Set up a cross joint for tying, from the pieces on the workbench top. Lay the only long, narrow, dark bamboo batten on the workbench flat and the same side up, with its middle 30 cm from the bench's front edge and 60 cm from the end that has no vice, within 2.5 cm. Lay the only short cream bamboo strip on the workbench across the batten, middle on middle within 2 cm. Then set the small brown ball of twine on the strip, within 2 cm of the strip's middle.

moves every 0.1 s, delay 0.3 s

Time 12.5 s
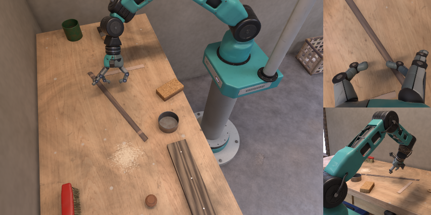C556 R453690413495587451401489490035t500474608i519583611m500524609r481585610

R502498514501518499500
R502498514501518498500
R502498514500519498500r500502498
R501498514500518499500
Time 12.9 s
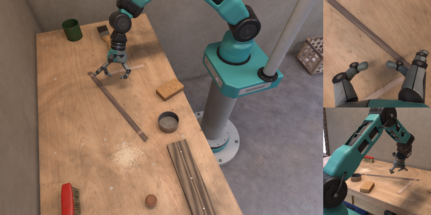C556 R454689419483587454402490518034t500475608i519583611m500524609r481584610

R501497514501518499500
R502498514501518499500
R502498514501518499500
R502498514501518499500r500502498
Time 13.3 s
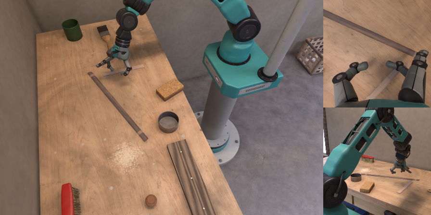C556 R454688426473588461410492544034t500475608i519583611m500524609r481584611

R502497514500519499500
R502498515500519499500
R501497515501518499500r500502498
R502497515501518499500
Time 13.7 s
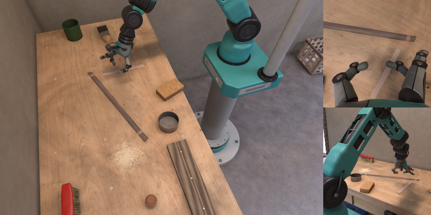C556 R455687432465589471426493567034t500475608i519583611m500524609r481583611

R502498515501518499500
R501498514501516499500r500502498
R501498513500514499500
R501498511500512499500r500502498
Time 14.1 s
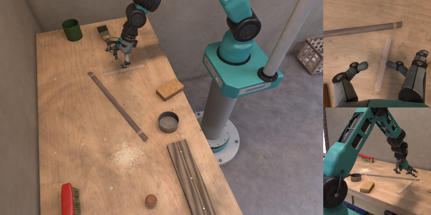C556 R455686438460590481444493583034t500475608i519583611m500524609r481583612

R501499508500509499500r500502498
R500500504
R500500502501501500500
hold
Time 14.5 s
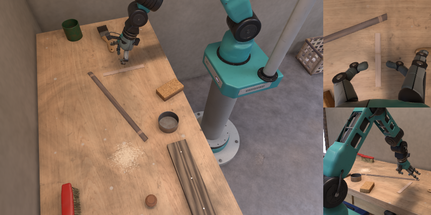C556 R456685445458590491467494594034t500475608i519583611m500524609r481581613

Rr500504497
R500502500
R501511500500500498500
R502521501501500496500r500503497
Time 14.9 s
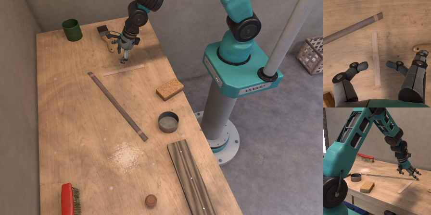C556 R456685446458591494471493595034t500475608i519583611m500524609r481580614

R502530503502499495500r500503497
R503534503502499495500r500503497
R502532502501500496500r500502498
R501527501501500497500
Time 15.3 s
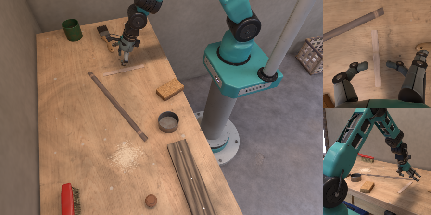C556 R456690446461592494470493595034t500475608i519583611m500524609r481583611

R501519500
R501512500r500502498
R501506500r500502498
R500502500r500503498
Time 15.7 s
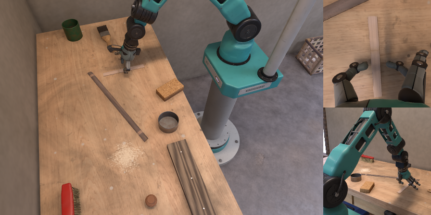C556 R457702447466594496469493595034t500475608i519583611m500524609r481582612

R500502500r500503497
Rt500500501r500504497
Rt500501501m500498500r500504497
Rt500504501m500495500r500502498
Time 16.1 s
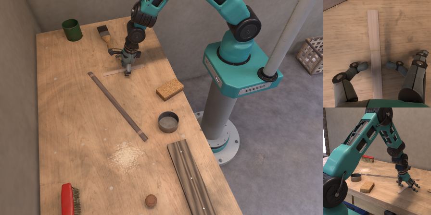C556 R457706447467594497469493595034t500475607i519583611m500524609r481582612

R500502501m500495500
Rt500504501m500495500
Rm500495500
Rm500495500
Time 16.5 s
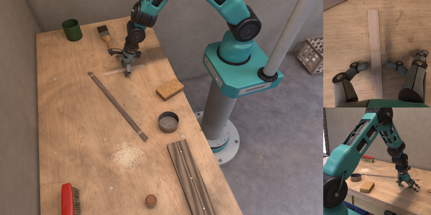C556 R457706447467594496469493595033t500475607i519583611m500523609r481586608

Rt500503501m500495500
Rm500495500
Rt500504501m500495500
Rm500495500
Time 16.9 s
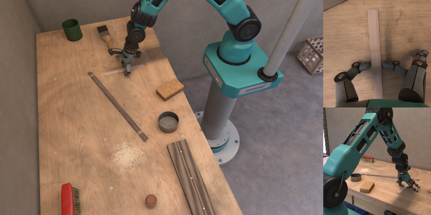C556 R457706447467594496469493595023t500479607i519583611m500517609r481584611

Rt500504501m500495500
Rt500501499i500502498m500497498r500502498
Rt500503498i500500499m500494496r500500499
Ri500497502m500493495r500497502
R500503500i500496503m500494496r500495504
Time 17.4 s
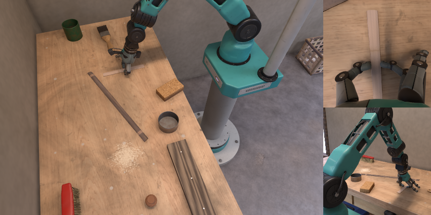C556 R457706447467594496469493595016t500481608i519583611m500512610r481583611

Ri500496503r500495504
Rr500494504
R500501500
R500496500
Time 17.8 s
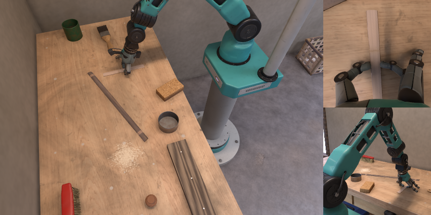C556 R457706447467594497469493595017t500480607i519577616m500512609r481582612

R500489497i500501499m500494497r500495504
R499482490499498500500
R497479481500495501500t500502499m500496498r500501499
R495484467501493501500i500505497m500497499r500503497
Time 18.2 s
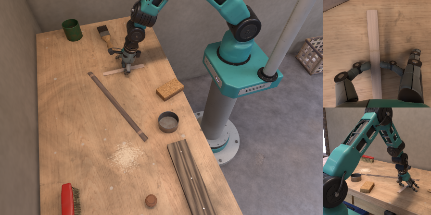C556 R457705447467594497469492595016t500480607i519575618m500512609r481577616

R494492456501491500500i500506496r500504497
R493497451502490501500i500507495
R492499451502489501500r500506496
R493500452501489501500
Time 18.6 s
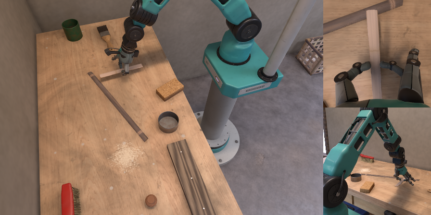C556 R456698439466594495463492593016t500480607i519573619m500512609r481574618

R493500455501490501500
R494500459501492501500
R495503465501493501500
R496506472501494501500
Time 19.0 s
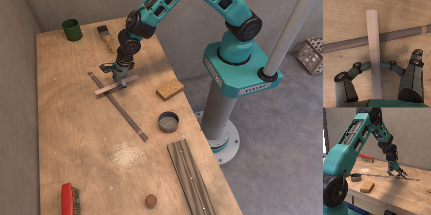C556 R453697415467594492448489584016t500480607i519577616m500512609r481579615

R497509480501495501500
R498510488
R499510495500499500500
R500506499
